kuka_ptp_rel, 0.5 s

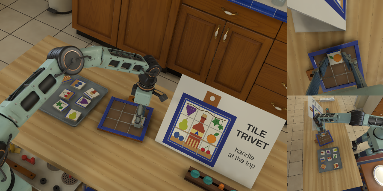R joints -5 70 -40 57 41 66 41, 668 -144 40, -1 -1 -100, -95 -31 1, 58. Torso joints 420. Base. Camera -316 -600 1223, 65 30 -70, 54 -83 14

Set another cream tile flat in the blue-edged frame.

PTP_REL {A1 -4.64, A2 -6.20, A3 -0.71, A4 8.25, A5 -1.15, A6 -1.13, A7 0.48}
